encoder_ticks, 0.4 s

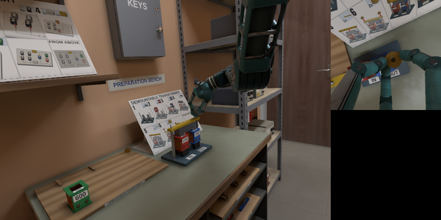R joints 61 28 68 67 -84 82, 475 -365 1003, 52 -1 -86, -74 -51 -44, 16, tips 0 -6 153, 31 18 152, -6 3 154. Torso joints 826. Base. Camera 30 383 1203, 63 -75 -20, -78 -62 -11
2738,2369,2820,2812,1096,2983,16,0,-6,153,31,18,152,-6,3,154,826,0,0,2048

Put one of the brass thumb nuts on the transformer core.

2738,2374,2803,2810,1099,2978,2,0,9,145,16,9,147,13,-7,141,826,0,0,2048
